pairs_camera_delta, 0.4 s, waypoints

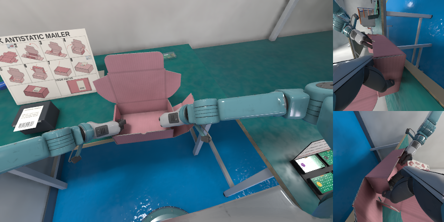R 16 41 598, 3 6 100, -99 12 2, 0, tips 15 39 123, 21 50 125, 5 51 124. L -214 55 608, -6 -17 98, -99 13 -4, 3, tips 15 -40 123, 21 -58 124, 5 -59 124. Base. Head -14 52. Camera 547, 0 -62 -78

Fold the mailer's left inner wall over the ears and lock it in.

R: position x=-1 y=+1 z=+9 rotation rx=+0.1 ry=+0.2 rz=-0.1 thumb thumb_x=+4 thumb_y=+30 thumb_z=-16 index index_x=-2 index_y=-23 index_z=-12 middle middle_x=+0 middle_y=-7 middle_z=-5 | L: position x=+0 y=+0 z=+1 rotation rx=-0.1 ry=+0.0 rz=+0.0 grip=-3 thumb thumb_x=+5 thumb_y=-28 thumb_z=-14 index index_x=-1 index_y=+17 index_z=-7 middle middle_x=-1 middle_y=+13 middle_z=-6 | base forward=+0 left=+0 turn_left=+0.0
